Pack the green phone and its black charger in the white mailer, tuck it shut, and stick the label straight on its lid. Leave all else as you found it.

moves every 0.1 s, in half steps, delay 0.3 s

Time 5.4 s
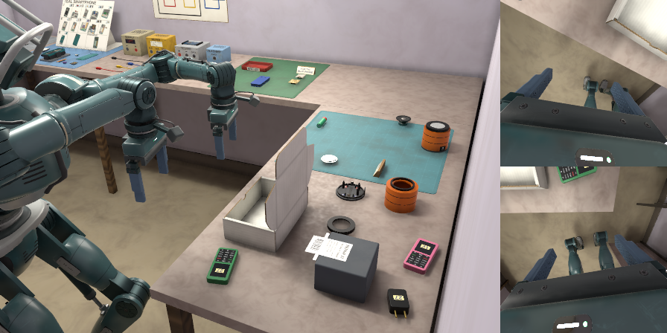C530 R440638471499600500474500403110e397584411 L478654548500600501474501404110e432611606

hold
R500496500 L500496500
R500486500e500486500 L500486500e500486500
R500472500e500472500 L500472500e500472500
R500460500e500460500 L500460500e500460500
R500452500e500456500 L500452500e500456500
R500444500e499452502 L500446500e501452498
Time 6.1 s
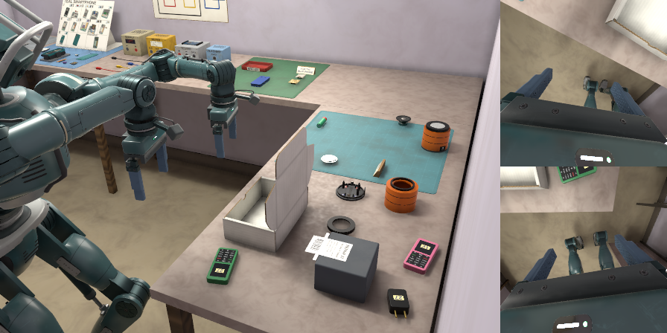C530 R440636471499600500474500403110e397583411 L478652548500600501474501404110e432610606

R500450500e499454502 L500450500e500454500
R500456500e500456500 L500456500e500458500
R500460500e500458500 L500460500e500458500
R500460500e500458500 L500460500e500458500
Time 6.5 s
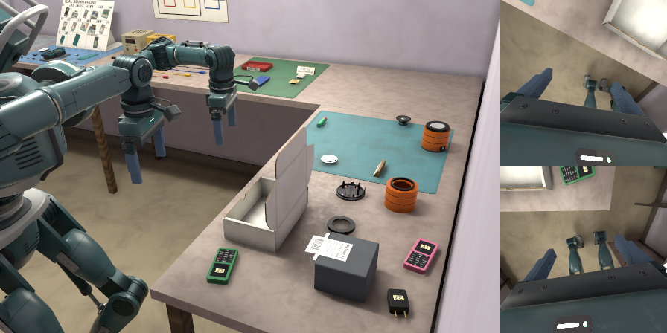C530 R440626471499600500474500403110e397574411 L478643548500600501474501404110e432601606

R500460500e500458500 L500458500e500458500
R500458500e500458500 L500458500e500458500
R500460500e500460500 L500462500e500460500
R500460500e500460500 L500460500e500460500
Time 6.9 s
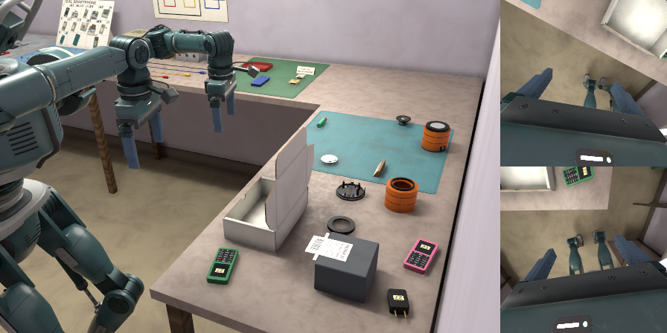C530 R440617471499600500474500403110e397565411 L478634548500600501474501404110e432592605

R500460500e500460500 L500458500e500458500
R500460500e500460500 L500460500e500460500
R500464500e500462500 L500466500e500462500
R500472500e503466499 L500474500e499466502
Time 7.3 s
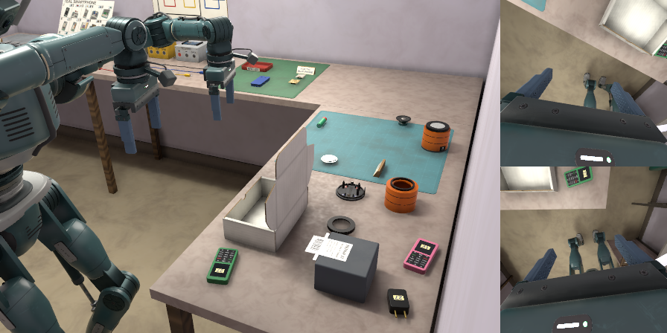C530 R440608471499600500474500403110e397556411 L478624548500600501474501404110e432583605

R500486500e503476499 L500484500e499476502
hold
hold
L500500500
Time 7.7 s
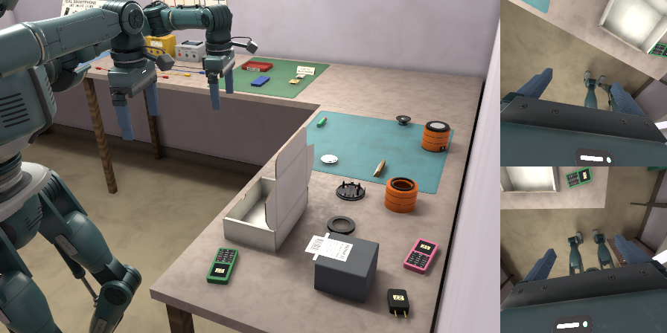C530 R440601471499600500474500403110e397548411 L478617548500600501474501404110e432575606

hold
hold
hold
R498500504504500502500
R495500511507502504500
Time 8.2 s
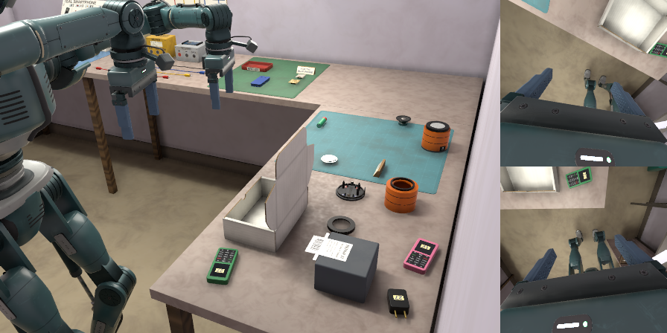C530 R440601471499600500474500403110e397547411 L477617548500600501474501404110e432574606

R493500519512504506500
R489500526519506507500e498502495
R486500533524508510500e495500493
R482496540528510512500e496504491
R481492546533512514500e498510490
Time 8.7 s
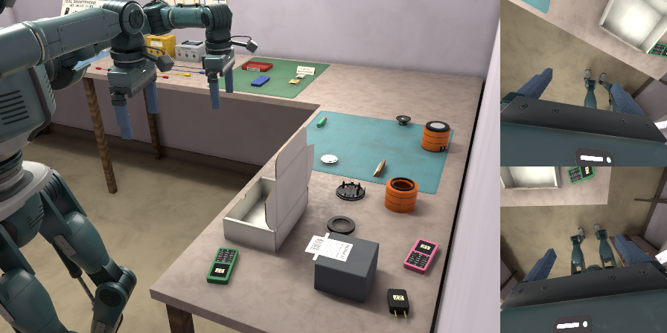C530 R439601473497600504473503404110e397548410 L478617548500600501474501404110e432574606

R482484554537516519500e497510487
R483476556541518521500e498512486
R484466559545522523500e497516483
R487458561549526527500e496516482
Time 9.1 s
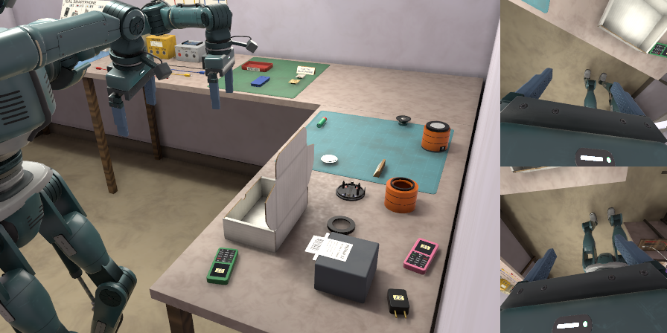C530 R435600482490596525465520409110e396549409 L477617548500600501474501404110e432574606

R496446561552530531500e494516481
R506434555553534533500e494516481
R516424548555538537500e493520479
R529416539558542540500e491520478
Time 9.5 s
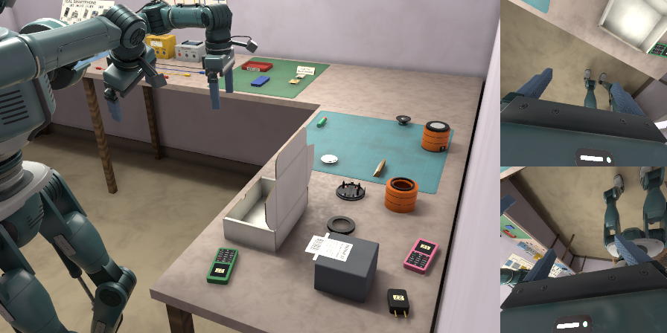C530 R432593494481580557446540426110e396551405 L477617548500600501474501404110e432574606

R543410526558546545500e491522478
R560410510556548549500e489522477
R574414490555550555500e489524477
R589422471555552559500e488524476
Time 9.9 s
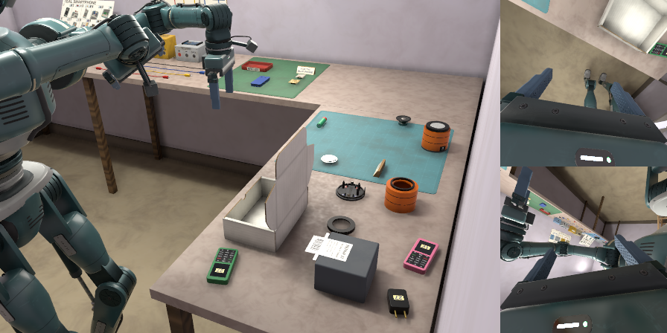C530 R434580504483551584422545457110e394555401 L477617548500600501474501404110e432574606

R599436454555554564500e487522478
R606454437553554567500e485524477
R609478421551554573500e485526477
R607502408549554576500e485526477
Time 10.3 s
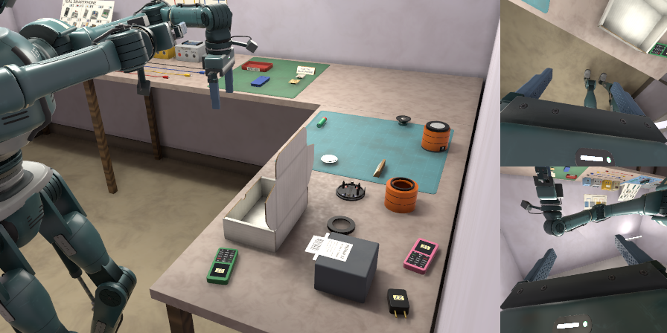C530 R448562504505511599402519503110e392559397 L477617548500600501474501404110e432574606

R599528398547552580500e481526475
R587556394546550582500e482524478
R574582389543548584500e483522480
R564606382534550584500e481526479
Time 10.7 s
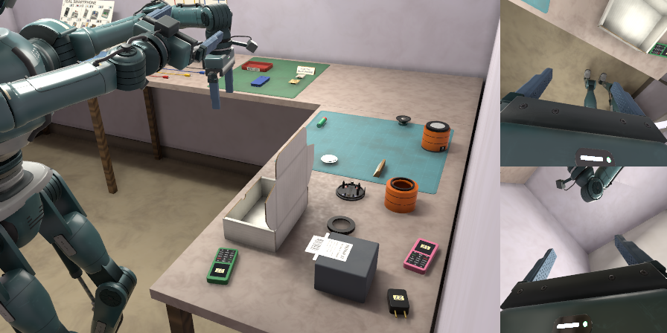C530 R473554487550487585420454540110e389564392 L478617548500600501474500404110e432574606

R552610374518552574500e483530480
R537606373504550563500e488528485
R519606373500548558500e487522487
R499604378500548558500e489516490
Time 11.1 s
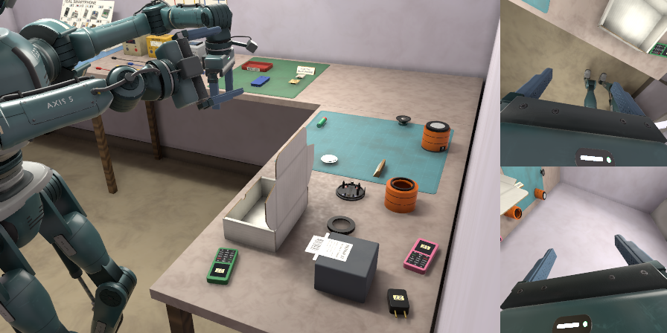C530 R489571464580506560478410538110e385569388 L477617548500600501474501404110e432574606

R480600385500544558500e488518489
R466596393501540556500e488522489
R453592402502538555500e487516491
R440584414500534554500e488514492
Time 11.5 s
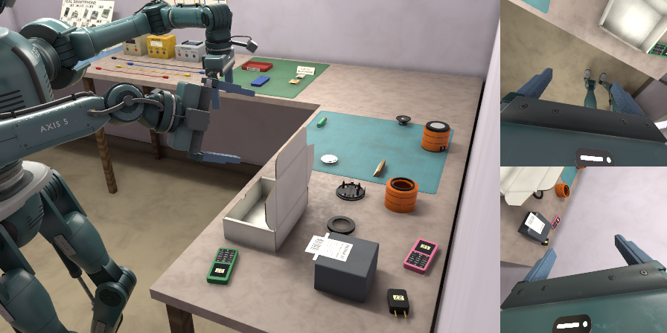C530 R494590441586538534526410535110e382574385 L478617548500600501474501404110e432574606

R433572424501530552500e487514491
R430562434502528548500e490512493
R429558442502526546500e492516494
R429546451501522543500e489510495
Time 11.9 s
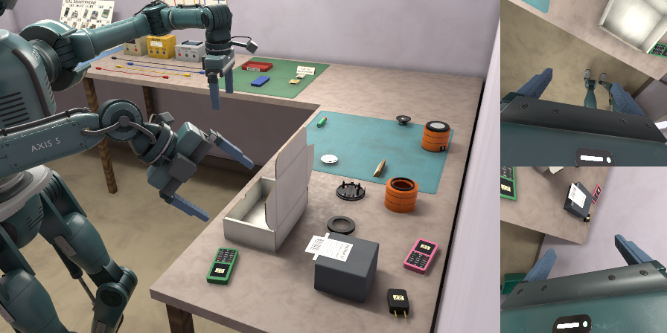C530 R486611420570570512568429520110e379578383 L477617548500600501474501404110e432574606

R431538459503520539500e489506495
R435530465503518535500e494512495
R443520471502514532500e494508499
R446520477502512528500e493506496
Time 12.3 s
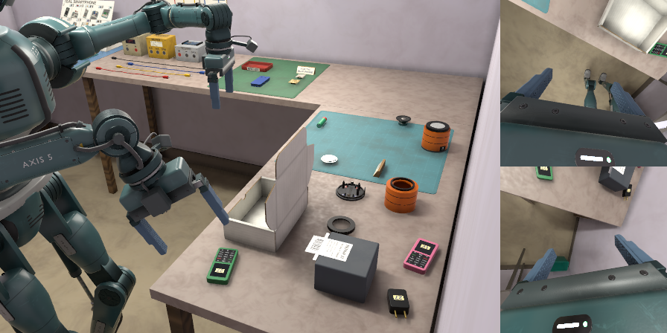C530 R471623406543590501590457504110e377580381 L478617548500600501474501404110e432573606

R454516481502510523500e493506496
R462508486500508518500e496506496
R470506489499506515500
R481504493501504512500
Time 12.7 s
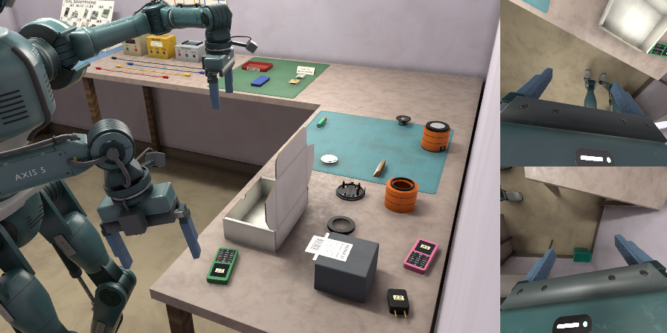C530 R456630399518598499598483491110e375582380 L477617548500600501474501404110e432574606

R489502495
hold
hold
hold
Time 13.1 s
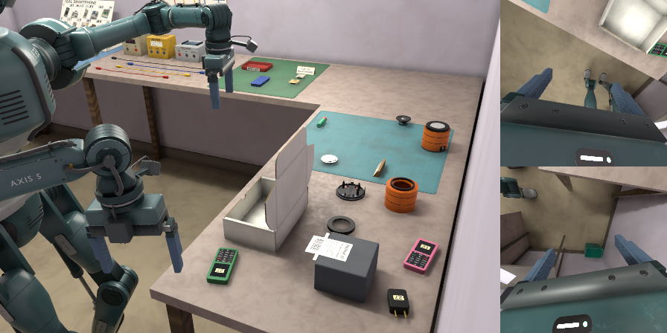C530 R450631396507600499599493486110e374583380 L477617548500600501474501404110e432574606

hold
B504502500
B510507500
B518512500
R504502502499500502500 B525517501
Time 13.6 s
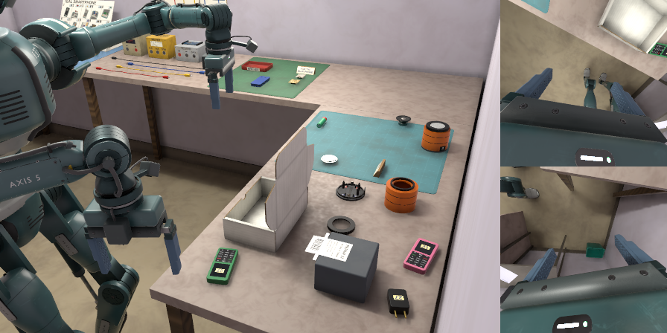C530 R449631396506600499599494486110e374583379 L478617548500600501474501404110e432574606

B531522501
R502500501 B537526501
B543529501
B548532501
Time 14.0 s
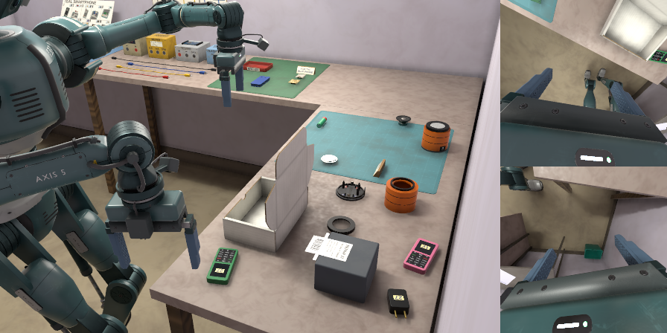C530 R458631399505600499599495486110e382583382 L487617552500600501474501403110e439574608

B551534501
B554536501
B555538501
B556539501
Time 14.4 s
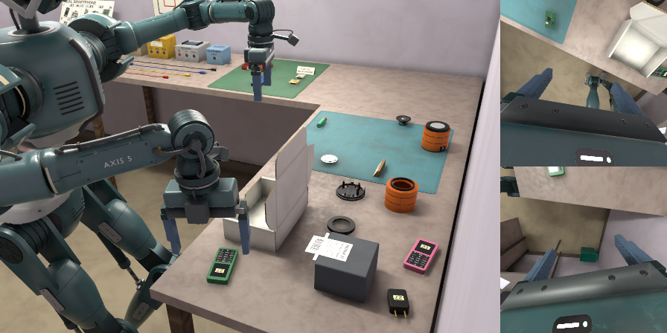C530 R480631407505600499599495486110e402583389 L508617559500600501474501403110e459574616

B556538501
B555537501
B553536501
B550534501
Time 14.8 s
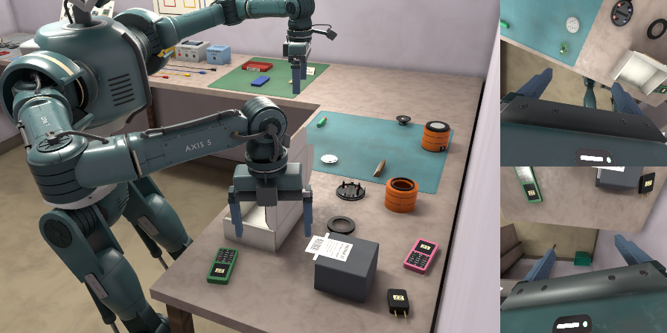C530 R504631416505600499599495487110e429583399 L531617568500600501474501403110e485574625

B546532501
B541528501
B536524501
B530520501
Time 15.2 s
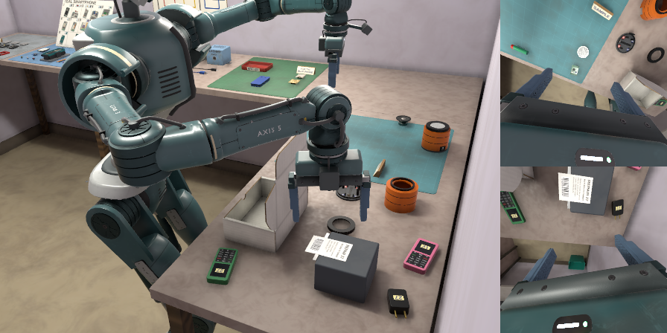C530 R533631426505600499599495487110e455583408 L560617579500600501475500403110e511574635

B523516501
B516511500
B508505500
hold
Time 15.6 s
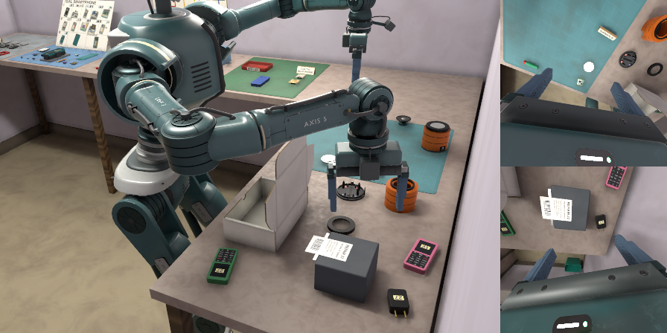C530 R548631432505600499599495487110e474583414 L575617584500600501475500403110e528574641

hold
hold
hold
hold
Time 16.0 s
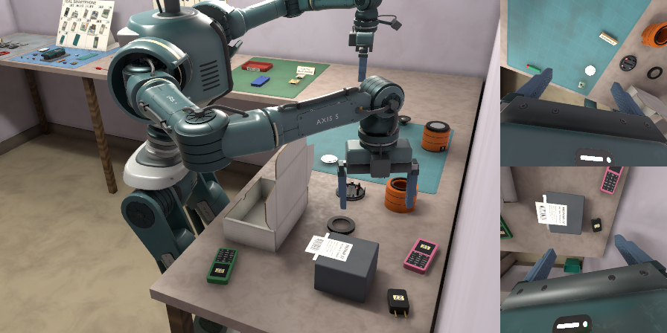C530 R553631433505600499599495487110e479583416 L580617586500600501475501403110e533574643

hold
hold
R506532496500502500460
R513568491500504500460
R525594481500502500460
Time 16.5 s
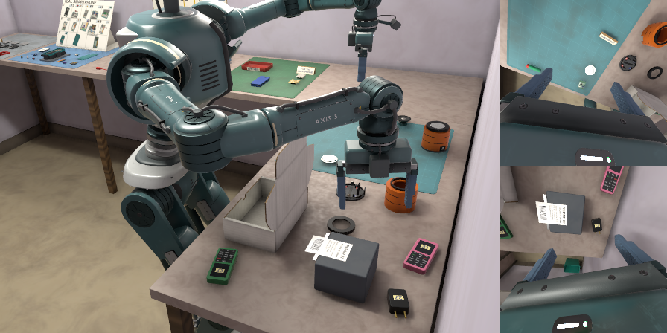C530 R553631433505600499599495487110e479583416 L580617586500600501475501403110e533574643

R538600474500500500463
R547602470
R548596471
R537580476
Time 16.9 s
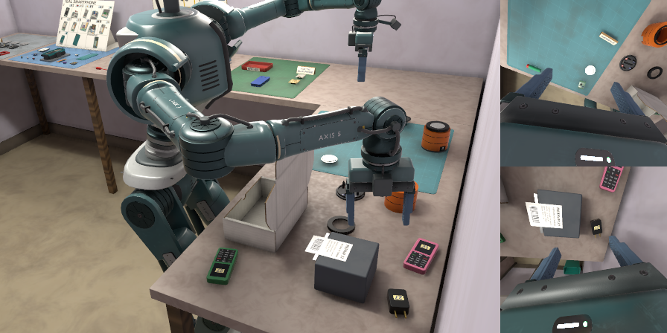C530 R556643431505600499599495486086e481588417 L580617586500600501475501403110e533574643

R522560487499502497500e523520521
R512536495
R506518496
hold
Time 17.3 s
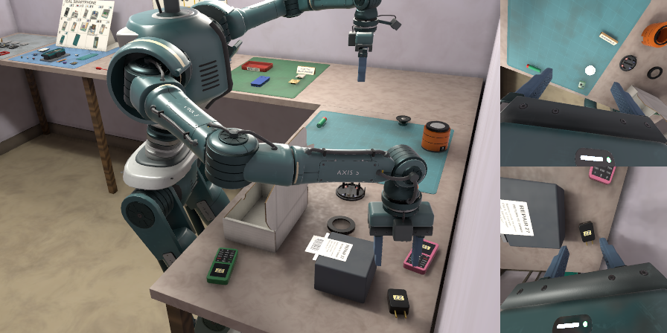C530 R564661426504600499599496486058e489596424 L580617586500600501475501403110e533574643

R501502498
hold
hold
R501526498
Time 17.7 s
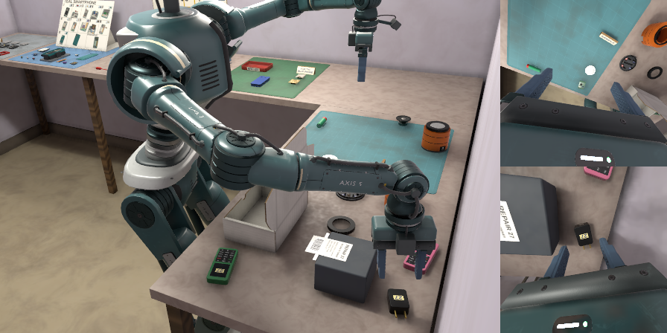C530 R566668425505600499599495485058e491598426 L580617586500600501475501403110e533574643

R502554496
R502568496
R504564497500502500500
R503554499
R501544498500500500468
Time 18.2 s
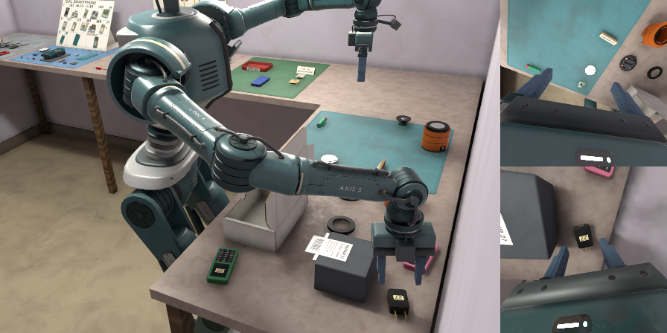C530 R567673424505600499599495485058e492600427 L580617586500600501475501403110e533574643

R500526500
hold
hold
hold
